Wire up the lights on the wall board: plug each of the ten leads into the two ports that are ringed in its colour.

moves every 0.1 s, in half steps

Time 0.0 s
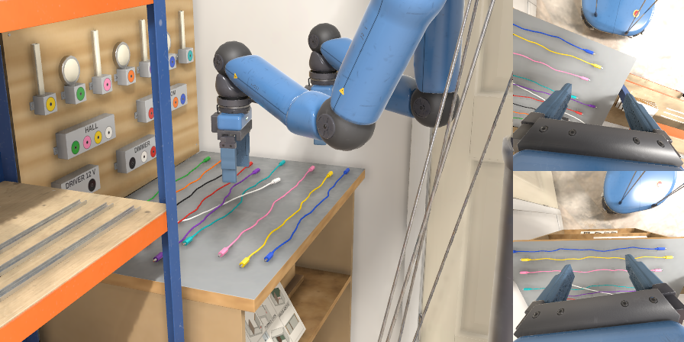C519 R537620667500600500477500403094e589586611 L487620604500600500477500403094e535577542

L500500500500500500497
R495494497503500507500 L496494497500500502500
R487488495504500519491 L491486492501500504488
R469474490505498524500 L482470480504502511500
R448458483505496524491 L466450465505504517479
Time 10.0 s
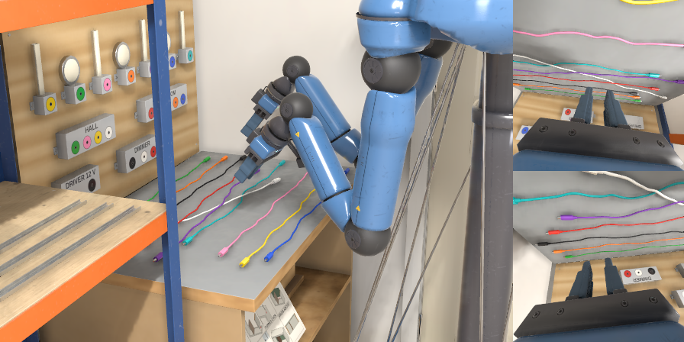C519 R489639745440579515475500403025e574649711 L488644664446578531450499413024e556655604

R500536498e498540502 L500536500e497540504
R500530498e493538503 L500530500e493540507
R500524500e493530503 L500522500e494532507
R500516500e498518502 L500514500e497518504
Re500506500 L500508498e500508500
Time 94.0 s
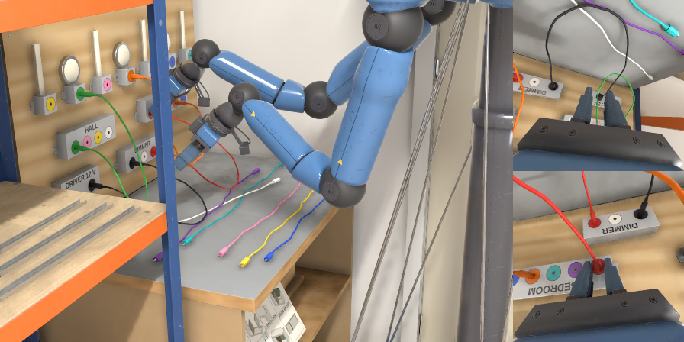C519 R428619735436572527462501408024e538606706 L450635667430571510486500401024e543631614

hold
R502498500 L500500500500498500500
R511494496 L500502492500492500500
R522488490 L497506483500486500500
R540480482 L498512471500478500500
R558478475 L496514460500470500500
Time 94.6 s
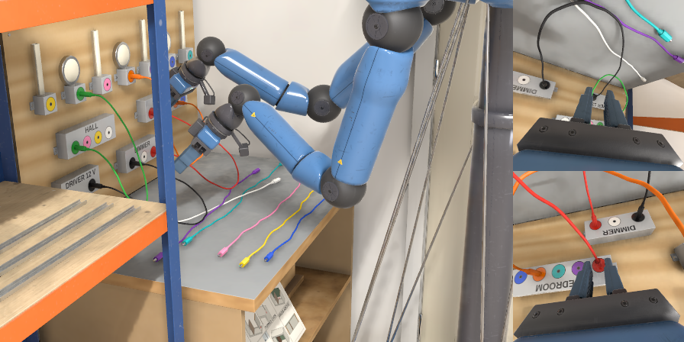C519 R433617733436572527462501408024e542609705 L449637663429571503497500400024e544631614

R578482467 L495516456500464500500
R589488463 L495516454500462500500
R593492462 L495518454500464500500
R591494465500504500500 L495518454500464500500
R576504479500512500500 L495518454498462500500
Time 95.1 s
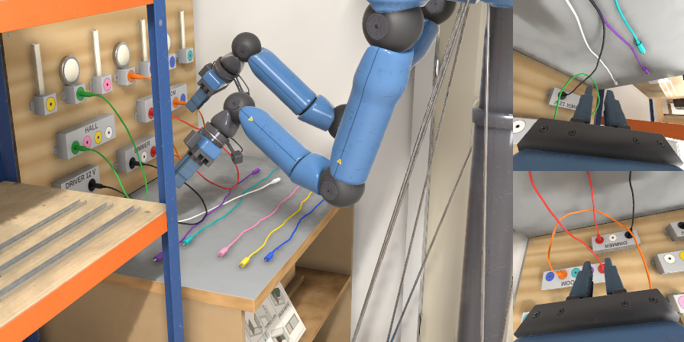C519 R457613723436572528461501408024e556621700 L448642651433571478531500405024e542631614

R558514495500518500500 L495516456498462500500
R541524510500526498500 L495516456500464500500
R528530522500534498500 L495518454500464500500
R523532527500538500500 L495518456500464500500
R523532527500538500500 L497518456500464500500
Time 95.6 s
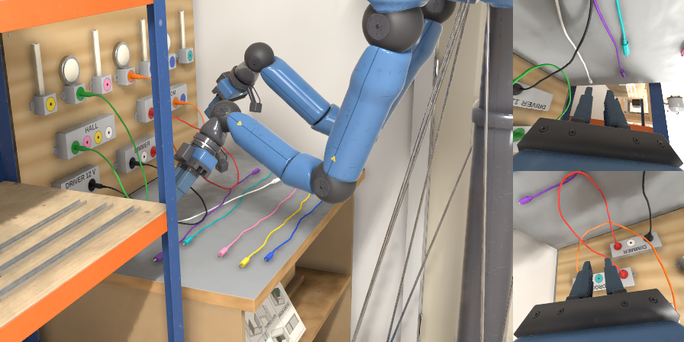C519 R468620726446572544438501422024e564625697 L446647638445571456562500422024e538629616

R523532527500536500500 L497518454500464500500
R525530528500536500500 L497516456500464500500
R525532528500536500500 L497516456500462500500
R523532527502536500500 L497518456500464500500
R523532527502538500500 L496516458500464500500
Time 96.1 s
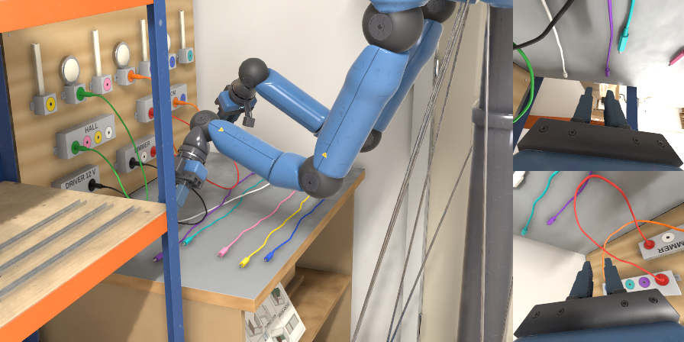C519 R474629734464571560414501448024e565626697 L445652626463571439586500449024e531626617

R525532526500538500500 L498516461500466500500
R525530526500536500500 L498512469500474500500
R525530528500536500500 L498508477500482500500
R523530527500536502500 L500504490
R525530526500536500500 L500502498500498498500
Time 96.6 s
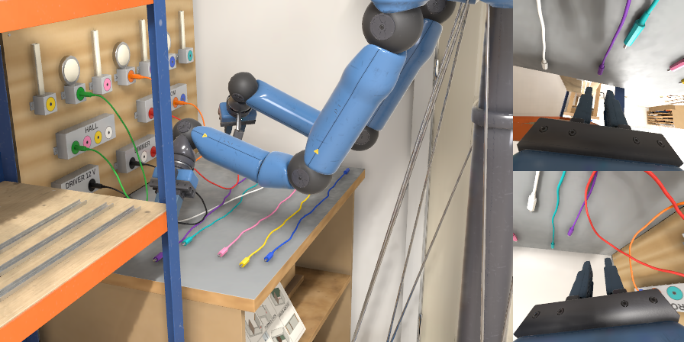C519 R481638742488571569402501482024e563625698 L444655618477571433595500468024e526624618

R525530526502536500500 L500500500
R524532523502536500500 L500498500500500500500
R524532523500536500500
R525532526500536500500
R525532526500536500500
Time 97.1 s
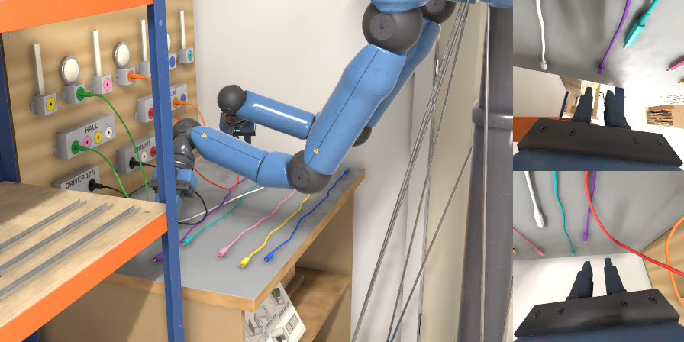C519 R488647749512570570401501517024e559622700 L444655618478571433595500468024e526624618

R524530523500536500500
R522528521500534500500
R519524518500530500500
R514518513500520500500
R507508507500510502500
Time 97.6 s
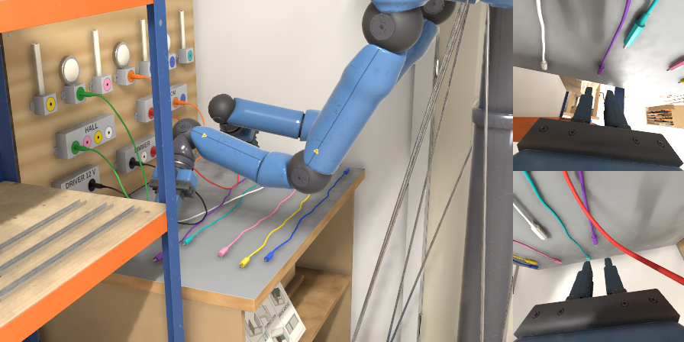C519 R493654754532570564411501545024e553619704 L444655618478571433595500468024e526624618

R504502503
R502500500500502500500
hold
hold
R505516507 L498516491
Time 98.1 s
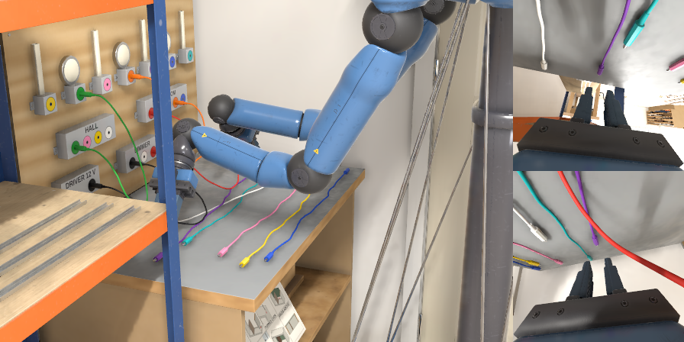C519 R494655755533570563412500547024e553618704 L444655618478571433595500468024e526624618

R507534514 L495534485
R511546518 L492546480500502500500
R508550520 L492550480
R505544513 L497544487
R503534505 L499532494
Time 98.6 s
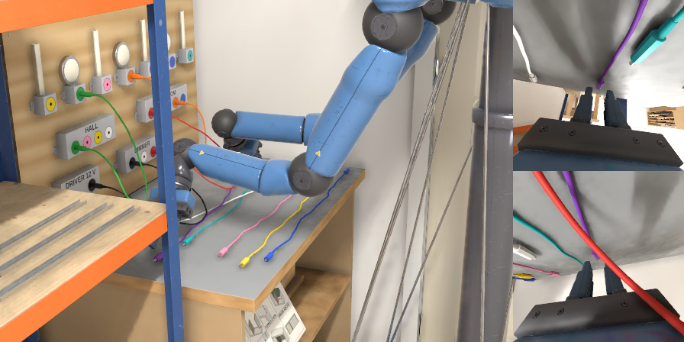C519 R496666759534570563412500547024e554619706 L443667614478571433595499468024e526625616

R502522500 L500522498
R500512500 L500512500
L500504502
R500500500
R500500500
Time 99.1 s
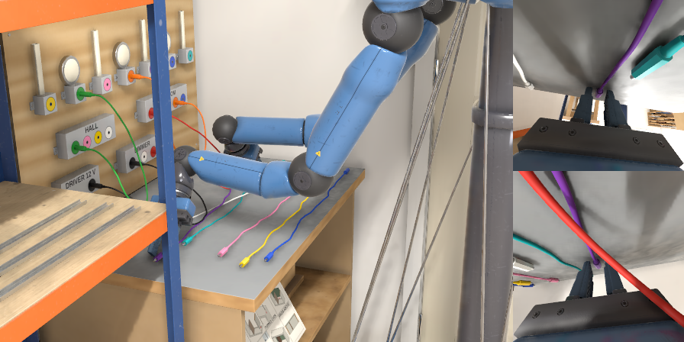C519 R496670759533570563412500547024e554619706 L442670613477571433595500468024e526625615

R500500500500500502476 L500500500500500502476
hold
hold
hold
hold
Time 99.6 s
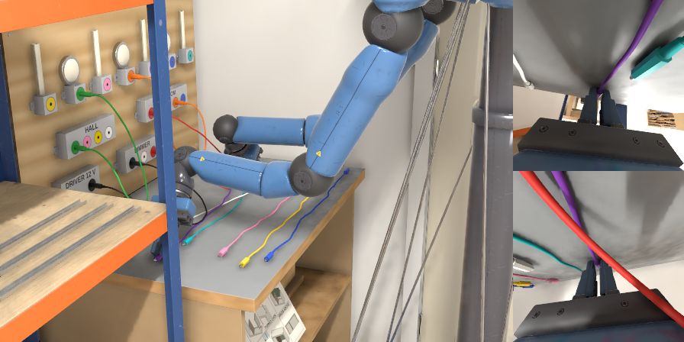C519 R496670759533571563412499547011e555619706 L443670614477570433595500468011e527625615

hold
hold
hold
R500488498 L500488500
R500474498 L502476500
R503458496500496500500 L504458503500504500500
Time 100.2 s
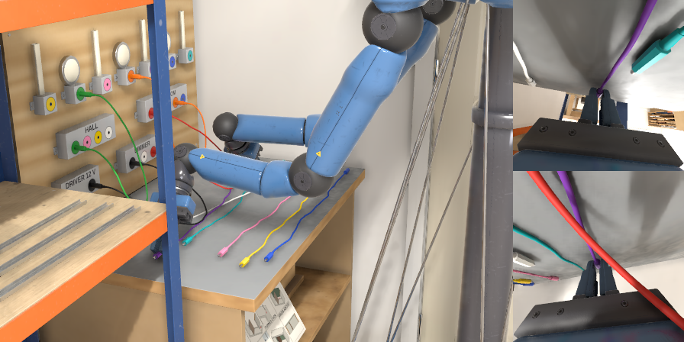C519 R496667759533571563412499547011e555620706 L442668614477570433595500468010e527625615

R505444495500490498500 L505444503500508500500
R512440490500480498500 L508440500500518500500
R517444487500472500500 L511446498500526500500
R519458486500466500500 L514458501500532500500
R518472483500464498500 L514470503498534500500
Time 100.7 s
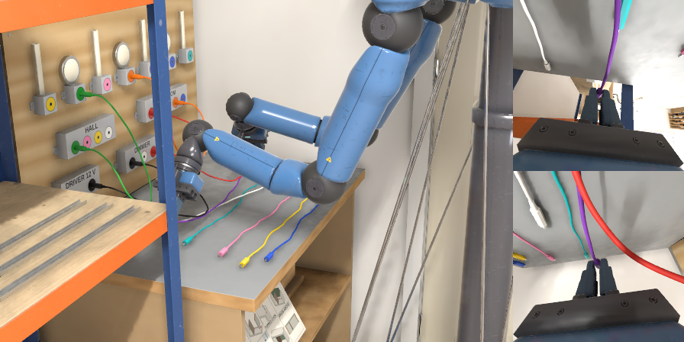C519 R499653756518571568404500526011e566626702 L445653614464571440586501449010e534629612

R514480482502462498500 L513476509498534500500
R506480481502462500500 L511476517500534500500
R492474480500462500500 L507470528500530500500
R478466479500464500500 L502462539500526500500
R468464477500464500500 L499458547500524500500
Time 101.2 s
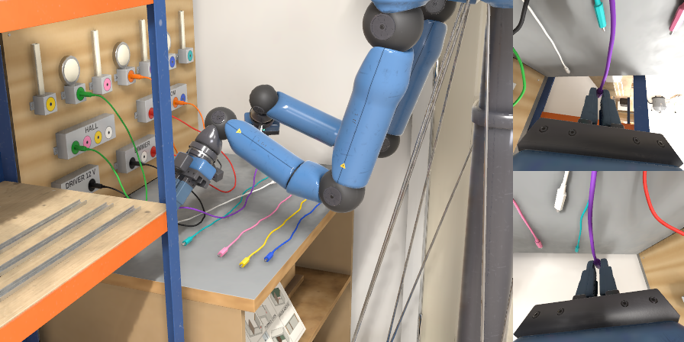C519 R499646750493570571400500490011e578631699 L447645620448571453567500426010e542631609

R464462476500462500500 L498456551500524500500
R464462476500462500500 L500456551500524500500
R464462476500462500500 L500456551500524500500
R464460476500462500500 L500456551500522500500
R464460476500462500500 L500454551500522500500
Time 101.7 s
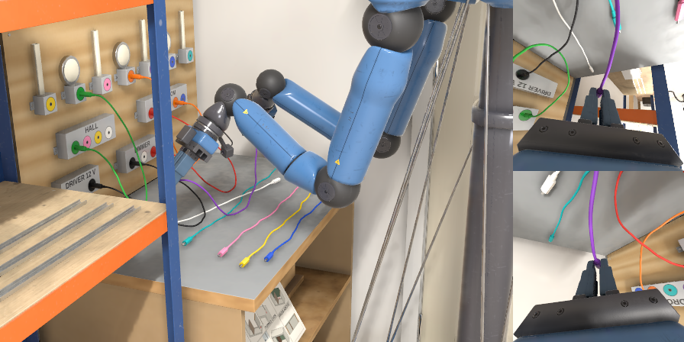C519 R489635744468571563411500455011e578631699 L447633635438571466549500413010e540630613

R464462476500462500500 L498454551500524500500
R464462476500464500500 L498456551500524500500
R466460475500464500500 L500456551500524500500
R466462475498462500500 L500454551500524500500
R466462475498462502500 L500454551500524500500
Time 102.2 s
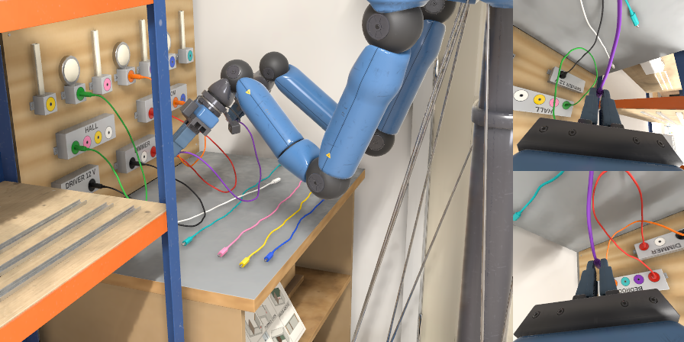C519 R480625737450571550430501429011e573629700 L447621648432570479529500404010e535627619

R466462475500462502500 L500456551500524500500
R464462476500464500500 L500456551502524500500
R463464480500468500500 L500454551502524500500
R461478492500476500500 L500456551500524500500
R454492503500484500500 L500456551500524500500
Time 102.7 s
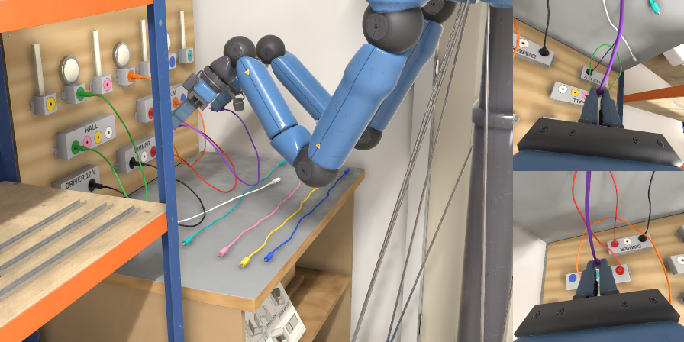C519 R468615732436571529459500409011e566626703 L447608663429571497504500400010e530623627

R451500512500492500500 L500456551500522500500
R449506518 L500456551500524500500
R449508522 L502454551500524500500
R449508522 L502454549500524500500
R449508520 L500454549500524500500
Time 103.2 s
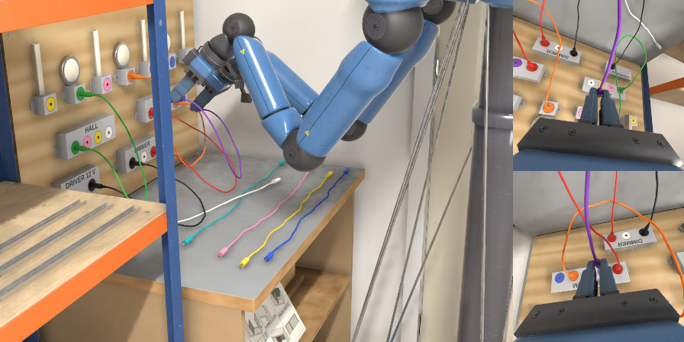C519 R454617737435571527462500408011e556620706 L447595678430571513481500402010e524616635

R449508520 L500456549500524500500
R451506521 L502458549500522500500
R458506518 L501462543500520500500
R471504512 L500472529500514500500
R484502507 L501484516502508500500
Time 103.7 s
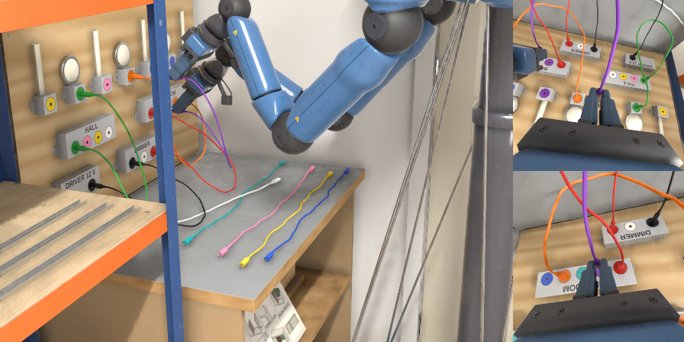C519 R441619742435571527462500408011e549614709 L447585690434571526463499407010e518609642

R493500503
hold
hold
L500498500
hold
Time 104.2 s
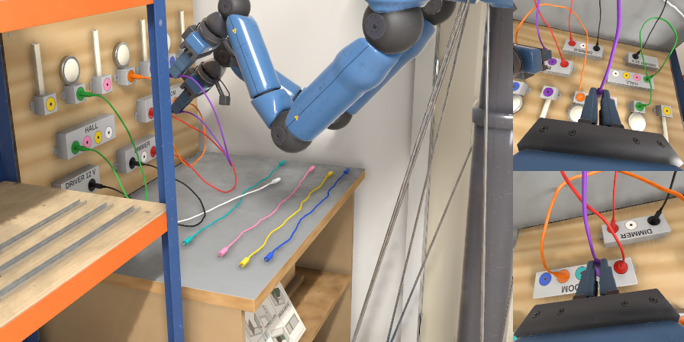C519 R441619742435571527462500408011e548614709 L447584690434570527462500408010e518608642

R500498500
R491498502
R482498507
R480498510
R478498510
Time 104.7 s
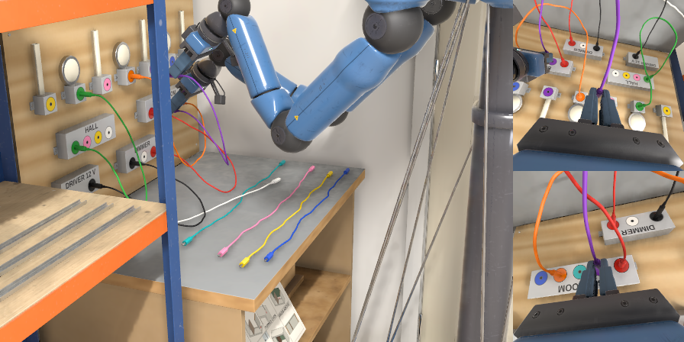C519 R437619744435571527462500408011e546612710 L447584691434570527462500408010e518608642

R480498508
R484498507
R482498507
R478500508
R478500510
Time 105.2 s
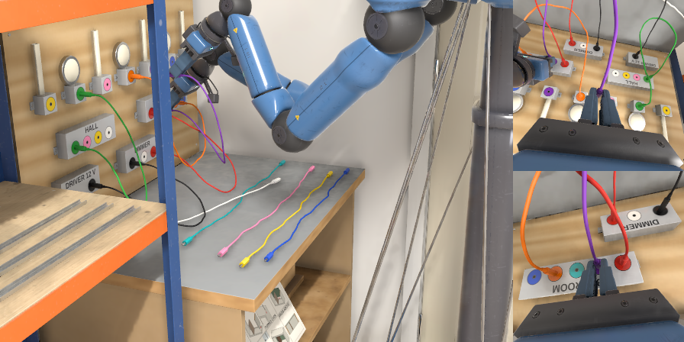C519 R433619745436572527462500408011e542608712 L448584690434570527462500408010e518608642

R478500510
hold
hold
hold
R493498503502500502500
R500498498500500500513
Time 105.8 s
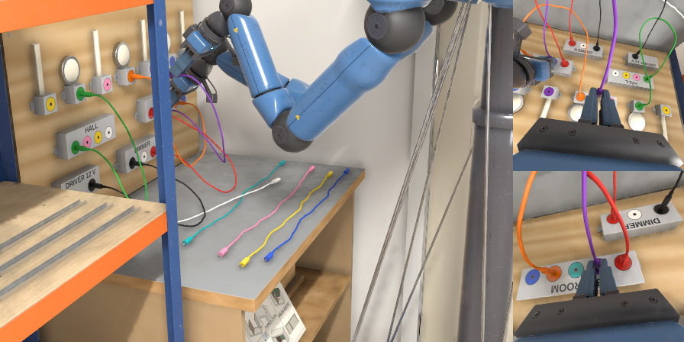C519 R432619746436572527462500408011e541607712 L448584690434570527462500408010e518608642

R502498498
hold
hold
R500498498
hold
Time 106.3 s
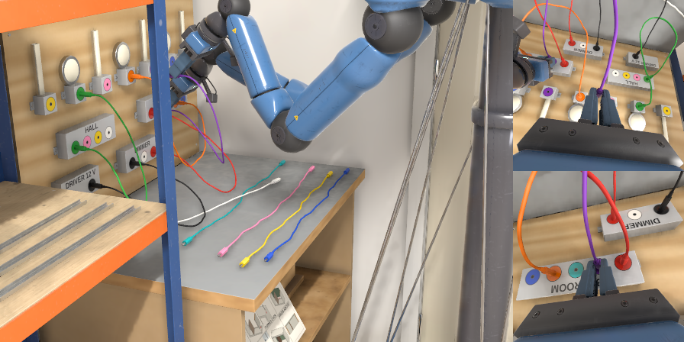C519 R432619746436572527462500408011e541607712 L447584691434570527462500408010e518608642

hold
hold
R502498498
R509494496
R520488492
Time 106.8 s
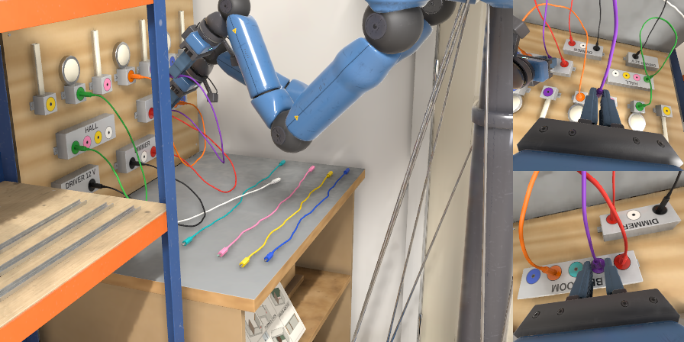C519 R433618745436572527462500408024e542608711 L447584691434570527462500408010e518608642

R538484485
R553480478 L502500500
R571482470 L504498511
R584486466 L505498527
R591492465 L505498554
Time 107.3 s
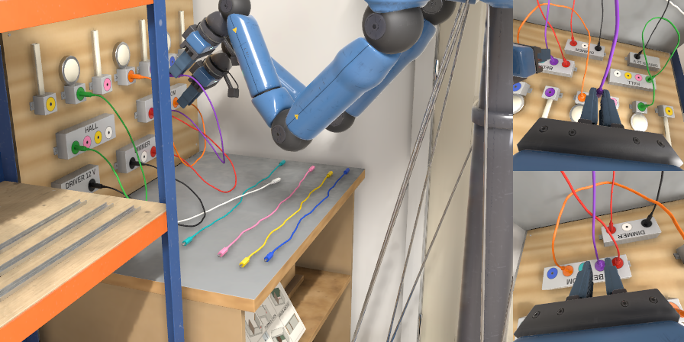C519 R449614738436572527462500408024e551617708 L448584693434570527462500408010e518607643

R590494469 L506500579
R586496487500504500500 L510500594
R580500510500506500500 L510500600
R569506541500510500500 L508498600
R562510568500516500500 L505498595500502500500
